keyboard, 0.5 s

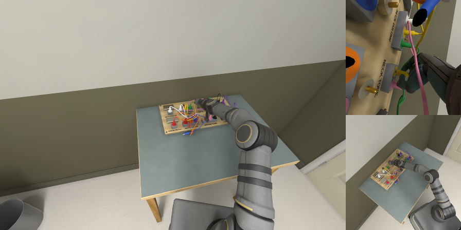R 187 606 698, 40 67 62, -81 -6 59, 0, tips 13 30 89, 15 48 92, 5 38 53. Base. Camera 655, 0 71 70, 100 0 0

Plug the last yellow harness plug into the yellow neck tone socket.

> f9 s1 x1 thumb 1 3 -4 index 1 -2 -4
